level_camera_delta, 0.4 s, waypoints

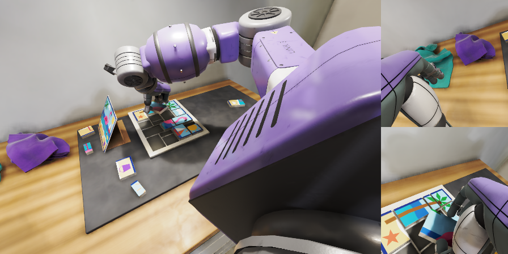R -125 321 492, -15 98 11, 50 -2 86, 24, tips 17 20 106, 16 74 107, 6 44 64, -10 42 57. L -305 198 122, 0 100 0, 87 0 -49, 96, tips 15 12 123, 21 -106 124, 4 -106 125, -13 -107 122. Base. Head -61 40. Camera 404, 0 64 77, 100 0 0

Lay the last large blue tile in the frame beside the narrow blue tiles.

R529535535501554500485t500504499i501497499m500500500r500500500 L500500500
